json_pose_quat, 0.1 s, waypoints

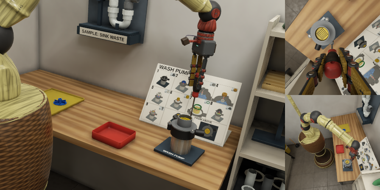R 546 -528 293, 0 0 -100, 75 66 0, 30. Base. Camera -635 -738 666, 88 32 -36, 38 -92 11
{"arm": {"position": [0.546, -0.528, 0.293], "rotation": [0.000, -0.415, -0.910, -0.001], "gripper": 0.030}, "base": [0.000, 0.000, 0.000]}

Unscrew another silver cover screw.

{"arm": {"position": [0.545, -0.526, 0.291], "rotation": [0.001, -0.054, -0.999, -0.002], "gripper": 0.021}, "base": [0.000, -0.001, 0.000]}
